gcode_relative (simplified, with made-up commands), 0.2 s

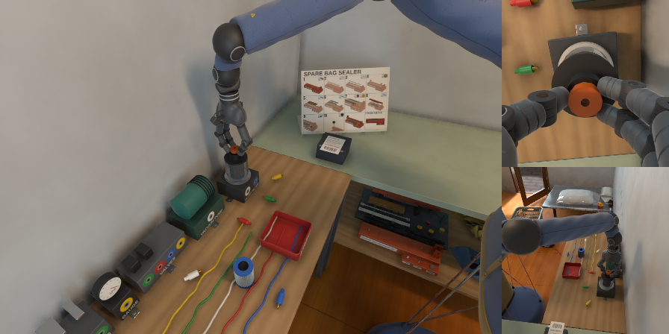R 885 -26 199, -1 0 -100, 100 -9 -1, 27, tips 0 -27 177, 15 22 178, -15 22 178. Camera 399 528 725, 46 -61 -64, -82 -57 -5

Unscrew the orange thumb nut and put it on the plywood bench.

G91 G1 X0.7 Y-0.5 Z0.0 A0.1 B0.0 C21.2 S11.3
M100 (thumb) 0.0 6.0 -1.7
M100 (index) 0.0 -1.4 0.0
M100 (middle) 0.0 -2.0 -0.8
